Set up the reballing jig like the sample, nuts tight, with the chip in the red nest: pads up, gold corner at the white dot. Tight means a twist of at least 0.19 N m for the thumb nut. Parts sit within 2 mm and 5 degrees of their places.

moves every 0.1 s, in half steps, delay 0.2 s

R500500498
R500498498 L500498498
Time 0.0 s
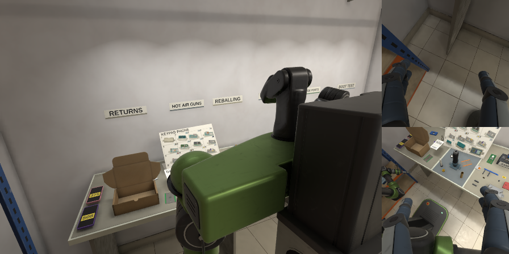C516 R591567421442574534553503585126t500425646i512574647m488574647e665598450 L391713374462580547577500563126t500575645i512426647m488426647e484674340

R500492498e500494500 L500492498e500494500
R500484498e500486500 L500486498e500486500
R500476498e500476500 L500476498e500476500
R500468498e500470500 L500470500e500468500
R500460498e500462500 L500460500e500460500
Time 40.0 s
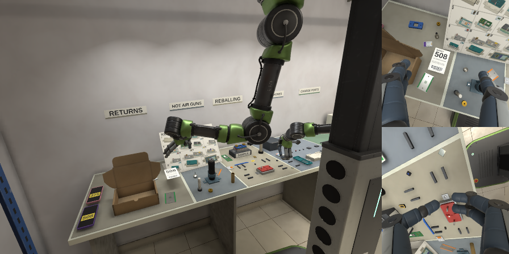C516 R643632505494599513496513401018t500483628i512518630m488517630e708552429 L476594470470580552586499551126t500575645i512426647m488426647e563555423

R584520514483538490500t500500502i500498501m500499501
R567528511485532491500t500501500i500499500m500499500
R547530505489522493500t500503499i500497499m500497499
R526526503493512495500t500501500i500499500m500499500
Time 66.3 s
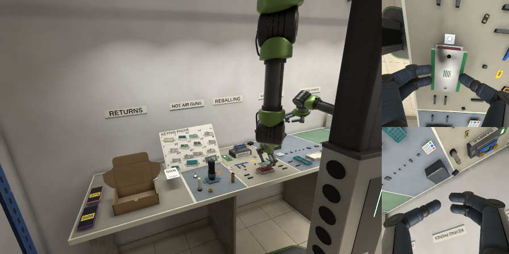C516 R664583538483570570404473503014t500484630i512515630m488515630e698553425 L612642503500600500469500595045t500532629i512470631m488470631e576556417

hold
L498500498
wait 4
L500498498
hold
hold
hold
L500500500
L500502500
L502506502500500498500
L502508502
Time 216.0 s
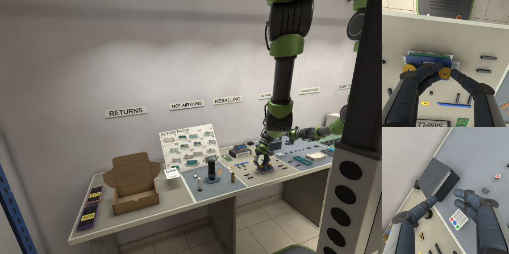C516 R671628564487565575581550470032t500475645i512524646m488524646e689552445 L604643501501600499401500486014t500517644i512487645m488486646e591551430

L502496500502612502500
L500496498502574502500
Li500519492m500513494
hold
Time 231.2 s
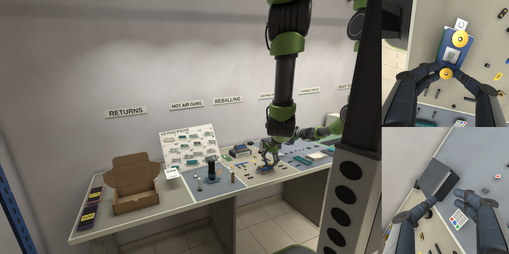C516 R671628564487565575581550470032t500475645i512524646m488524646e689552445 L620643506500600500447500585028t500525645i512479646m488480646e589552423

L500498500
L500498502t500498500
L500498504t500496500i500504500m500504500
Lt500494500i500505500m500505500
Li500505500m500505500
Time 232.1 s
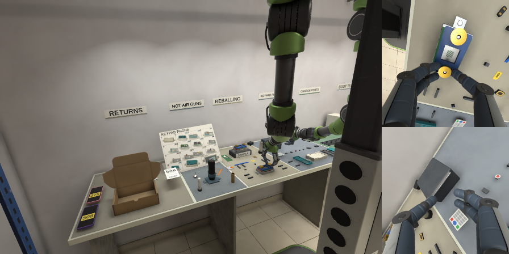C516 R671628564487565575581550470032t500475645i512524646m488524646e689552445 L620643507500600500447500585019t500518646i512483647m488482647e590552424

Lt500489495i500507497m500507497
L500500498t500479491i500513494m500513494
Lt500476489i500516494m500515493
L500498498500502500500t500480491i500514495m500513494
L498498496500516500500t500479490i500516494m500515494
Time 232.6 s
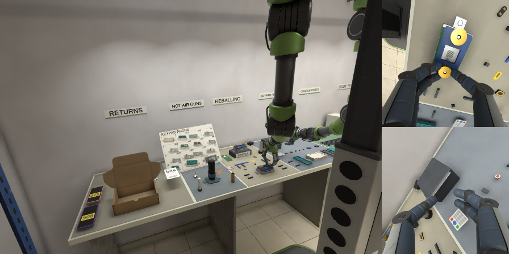C516 R671628564487565575581550470032t500475645i512524646m488524646e689552445 L620643507500600500447500585015t500517645i512485646m488485646e590552424

L495498494500532500500
L495498494500552500500t500477489i500518493m500517493
L495498494500566500500t500476488m500518492
L498498496500572500500
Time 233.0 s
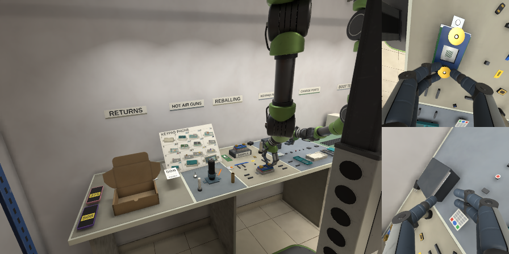C516 R671628564487565575581550470032t500475645i512524646m488524646e689552445 L620643507500600500456500590014t500516645i512485646m488485646e588552422

L498498496500570500500
L498498496502564500500
L493500495502556500500t500481492i500513495m500513495
L491500495502540500500t500494498i500506498m500504499
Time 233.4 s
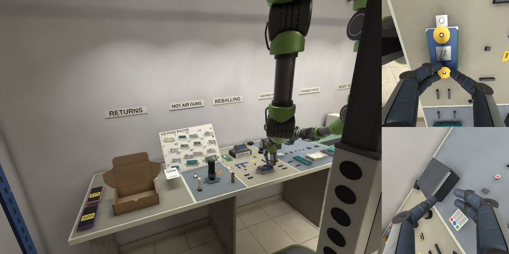C516 R671628564487565575581550470032t500475645i512524646m488524646e689552445 L620643507500600499492501600014t500516645i512485646m488486646e586552418

Lt500501500i500501500m500498500
Lt500502500i500499500m500498500
Lt500503500i500497500m500497500
Lt500503500i500495500m500496500
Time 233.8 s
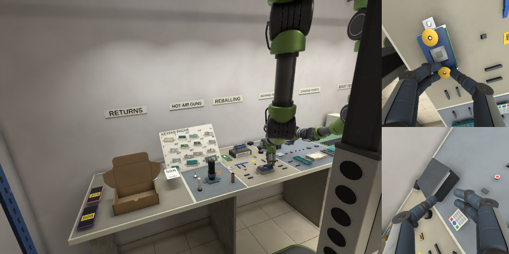C516 R671628564487565575581550470032t500475645i512524646m488524646e689552445 L619643507500600500513500599017t500518645i512485646m488484647e585552417

Lt500505500i500494500m500494500
L502498498i500495500
Lt500502500m500497500
Li500498500
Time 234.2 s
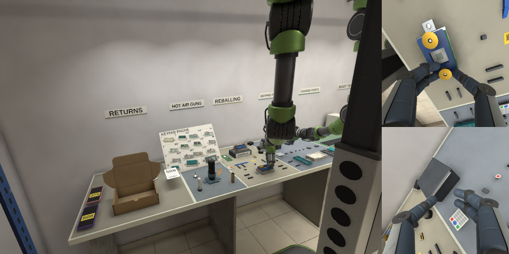C516 R671628564487565575581550470032t500475645i512524646m488524646e689552445 L619643507500600500514500599026t500523645i512480646m488479647e585552416

Lt500501500i500498500m500499500
L502498500
L504500500
hold
hold
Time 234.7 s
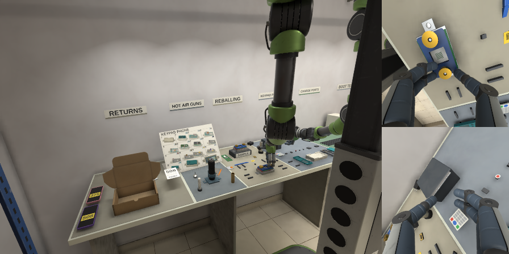C516 R671628564487565575581550470032t500475645i512524646m488524646e689552445 L619643507500600500514500599032t500525645i512476647m488476647e585552417

L502498498
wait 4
L500496498
L500492498
L500482498
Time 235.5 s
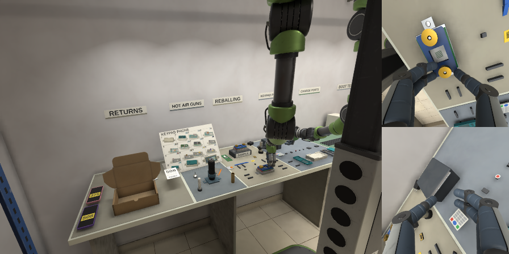C516 R671628564487565575581550470032t500475645i512524646m488524646e689552445 L620643507500600500514500599032t500525646i512476647m488476647e585552417

L500472498
L496456498502498502500
L492446497506492501500
L479444494514484503500
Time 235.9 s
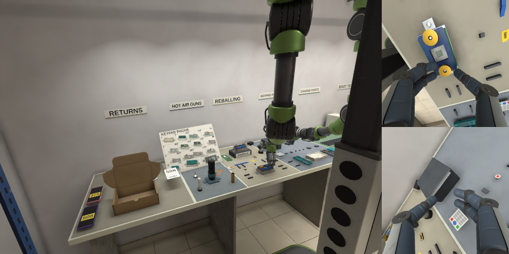C516 R671628564487565575581550470032t500475645i512524646m488524646e689552445 L620640507500600501514500599032t500525646i512476647m488476647e585552415

L467450493522476502500
L453462491528470501500
L441474492530466501500
L433484491530464501500
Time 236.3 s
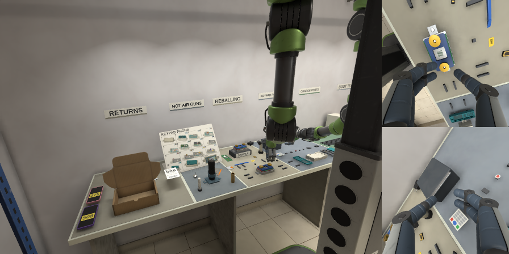C516 R671628564487565575581550470032t500475645i512524646m488524646e689552445 L616631506498600509504492600032t500525646i512476647m488476647e581552408

L429490493530464501500
L427492491532464499500
L425496491532464499500
L423496492534464499500
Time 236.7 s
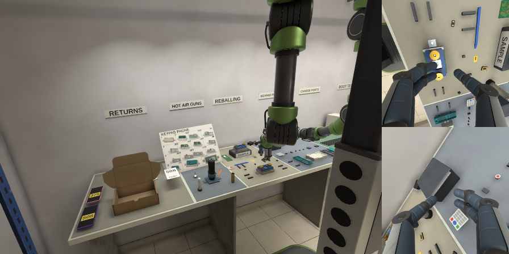C516 R671628564487565575581550470032t500475645i512524646m488524646e689552445 L605628506495597524484475596032t500525646i512476647m488476647e578551399

L419498494534464497500
L417498492534464497500
L415498492534464495500
L411500491534464495500
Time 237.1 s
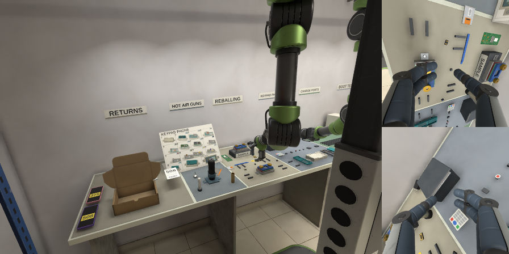C516 R671628564487565575581550470032t500475645i512524646m488524646e689552445 L592628505490591540465459584032t500525646i512476647m488476647e577549393

L409502493533464493500
L403502492533464491500
L399502492533466491500
L397502490531468489500
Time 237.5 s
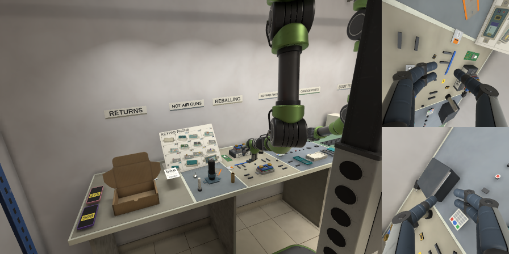C516 R671628564487565575581550470032t500475645i512524646m488524646e689552445 L577628505484583554448447567032t500525646i512476647m488476647e579548389

L399500492531470489500
L415498492525476489500
L435496496519482492500
L464498498
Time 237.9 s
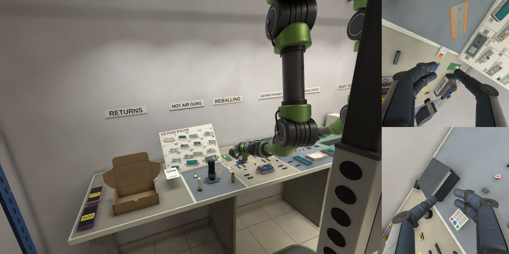C516 R671628564487565575581550470032t500475645i512524646m488524646e689552445 L560628504478574564434441546032t500525646i512476647m488476647e586549389

hold
hold
hold
L500498498
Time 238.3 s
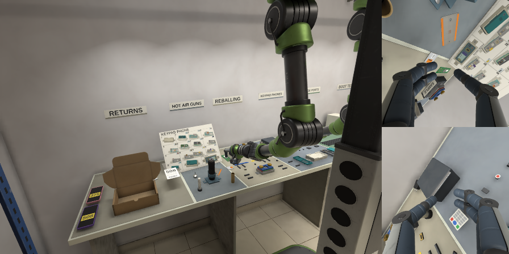C516 R671628564487565575581550470032t500475645i512524646m488524646e689552445 L554628504477570567430440538032t500525646i512476647m488476647e588549390

hold
hold
hold
hold
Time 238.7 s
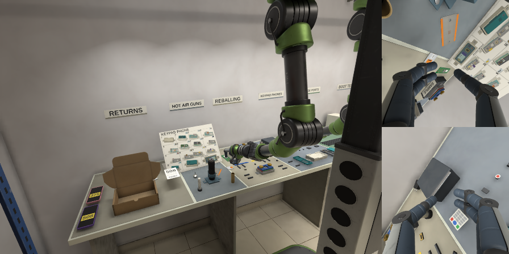C516 R671628564487565575581550470032t500475645i512524646m488524646e689552445 L554628504476570567430440538032t500525646i512476647m488476647e588549390

hold
hold
hold
hold
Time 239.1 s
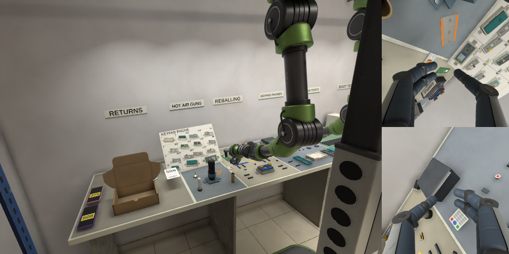C516 R671628564487565575581550470032t500475645i512524646m488524646e689552445 L554628504476570567430440538032t500525646i512476647m488476647e588549390

done
